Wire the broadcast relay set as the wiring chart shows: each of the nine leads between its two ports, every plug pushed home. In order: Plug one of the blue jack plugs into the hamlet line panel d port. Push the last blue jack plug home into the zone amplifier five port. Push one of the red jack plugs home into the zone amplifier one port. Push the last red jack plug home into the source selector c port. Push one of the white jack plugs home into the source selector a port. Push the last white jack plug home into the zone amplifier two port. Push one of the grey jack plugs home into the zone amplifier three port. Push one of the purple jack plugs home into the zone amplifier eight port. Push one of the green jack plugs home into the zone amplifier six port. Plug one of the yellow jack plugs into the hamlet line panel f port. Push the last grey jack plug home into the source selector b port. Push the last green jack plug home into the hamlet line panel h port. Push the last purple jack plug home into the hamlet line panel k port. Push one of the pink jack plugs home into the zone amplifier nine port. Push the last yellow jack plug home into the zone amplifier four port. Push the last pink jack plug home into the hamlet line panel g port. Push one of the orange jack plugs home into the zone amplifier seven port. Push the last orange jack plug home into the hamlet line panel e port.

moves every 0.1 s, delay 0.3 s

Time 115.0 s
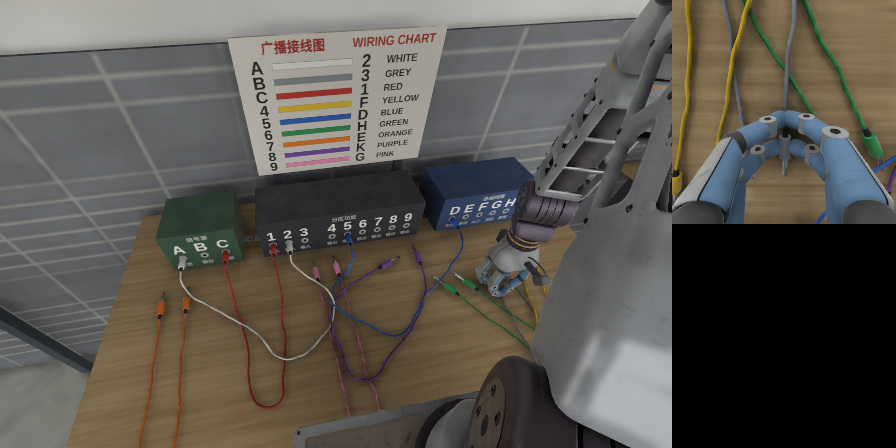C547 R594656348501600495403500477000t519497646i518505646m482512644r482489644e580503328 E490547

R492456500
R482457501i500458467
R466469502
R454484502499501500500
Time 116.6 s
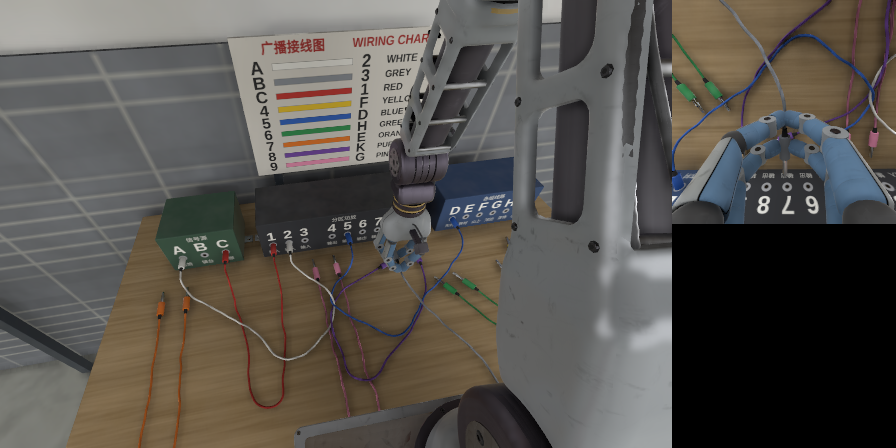C547 R531635351502600494402501480000t519497646i518506646m482512644r482489644e537486317 E490547

R446500503
R447502504
R450505504
R458511506500501500500
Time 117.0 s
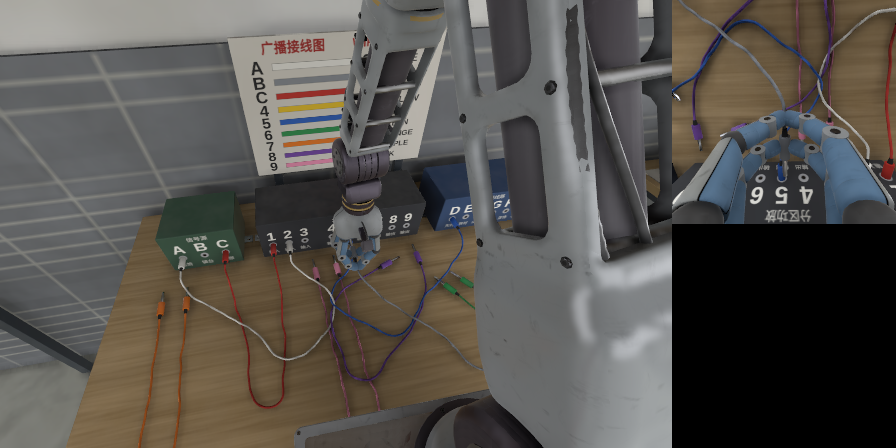C547 R507636352502600494402501481000t519497646i518506646m482512644r482489644e523488317 E490547

R470518507
R480522508500500501500
R487522508
R493517506
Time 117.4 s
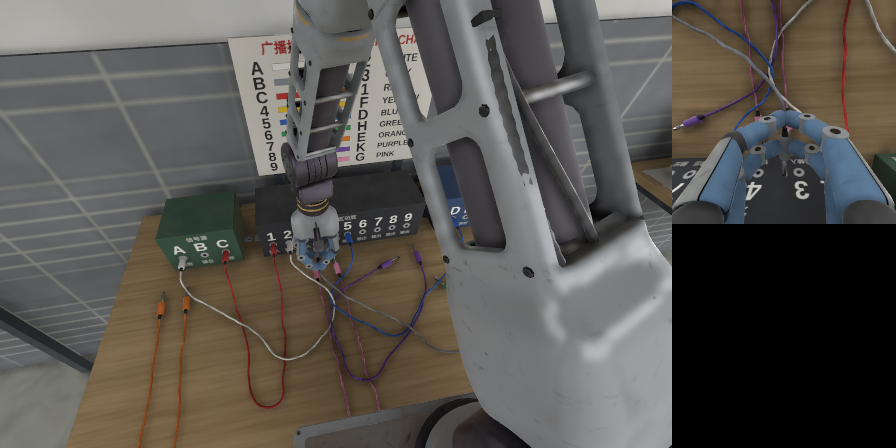C547 R488639354503600493402501481000t519497646i518506646m482512644r482489644e510492318 E490547

hold
hold
R500500500
hold
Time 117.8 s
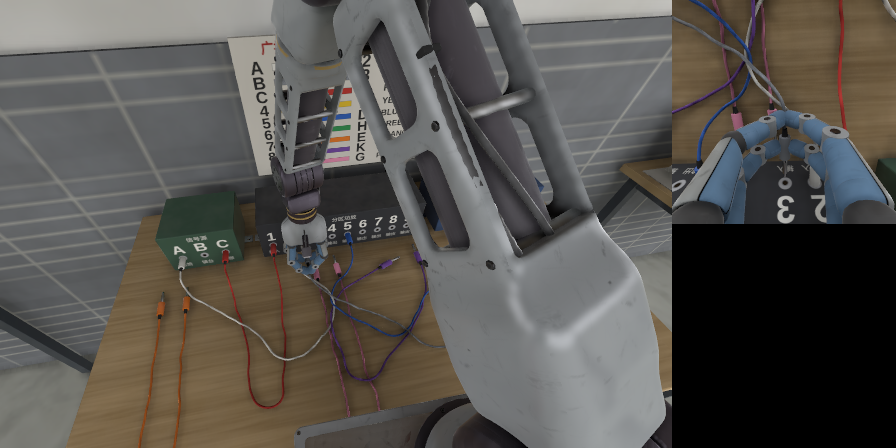C547 R483647357502600493402500481000t519497646i518506646m482512644r482489644e504500324 E490547

R500500501501500500500
R501499502502499501500
R501499503502499501500
R500499504
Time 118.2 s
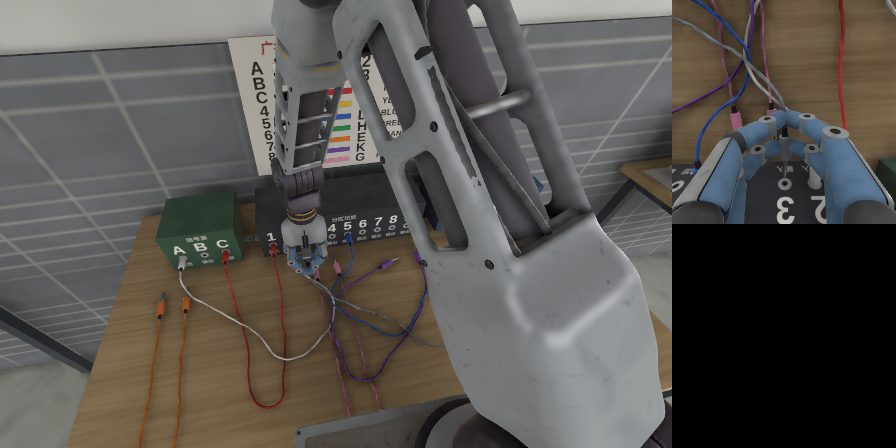C547 R483647357501600494402500481000t519497646i518506646m482512644r482489644e504500324 E490547

R498500507
R498500509
R498500511
R498499512
